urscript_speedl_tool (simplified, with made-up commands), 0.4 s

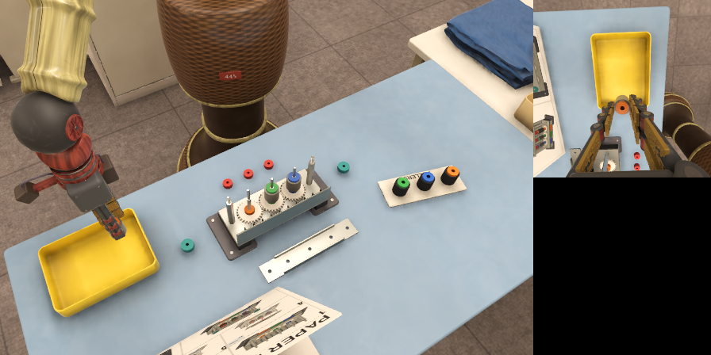R -286 689 373, 0 100 1, -51 -1 86, 30. Base. Camera 817, 0 82 57, 100 0 0

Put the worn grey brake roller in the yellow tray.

speedl(in_tool([0.004, 0.000, 0.058, 0.00, 0.00, 0.00]), a=5)
rq_move(214)
set_base([0.000, 0.000, 0.000])
